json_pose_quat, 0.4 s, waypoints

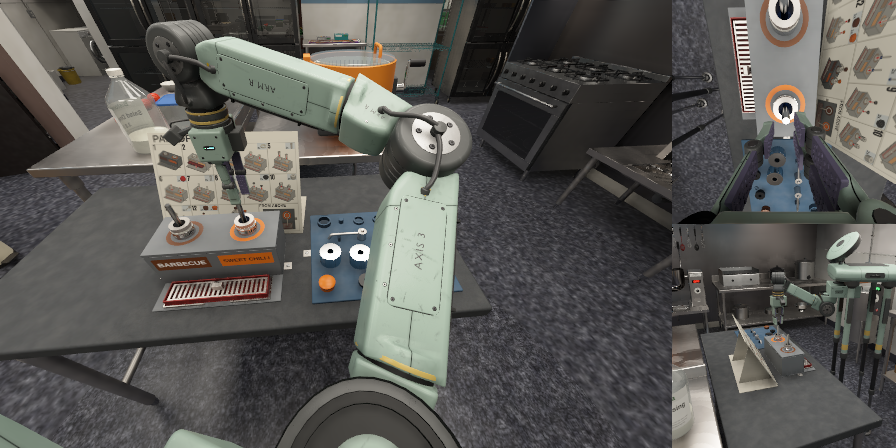R 565 356 1036, 0 0 -100, 93 37 0, 25. Base. Camera 235 25 1336, 69 22 -69, 30 -95 0
{"arm": {"position": [0.565, 0.356, 1.036], "rotation": [0.000, 0.561, 0.827, 0.003], "gripper": 0.025}, "base": [0.000, 0.000, 0.000]}

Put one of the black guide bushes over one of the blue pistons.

{"arm": {"position": [0.568, 0.215, 0.999], "rotation": [0.000, 0.697, 0.717, 0.000], "gripper": 0.055}}
